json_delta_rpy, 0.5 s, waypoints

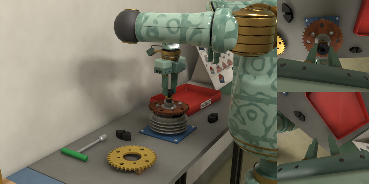R 352 -302 1058, -1 0 -100, 86 -51 -1, 30. L 388 4 997, 0 0 -100, -28 -96 0, 30. Base. Camera -196 1081 1402, 53 -79 -32, -83 -56 0

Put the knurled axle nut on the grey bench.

{"right": {"position": {"x": 0.0, "y": 0.2, "z": 0.2}}, "left": {"position": {"x": -0.5, "y": 1.2, "z": 5.0}, "rotation": {"roll": 0.1, "pitch": 0.0, "yaw": 43.2}, "grip": 0.22}}
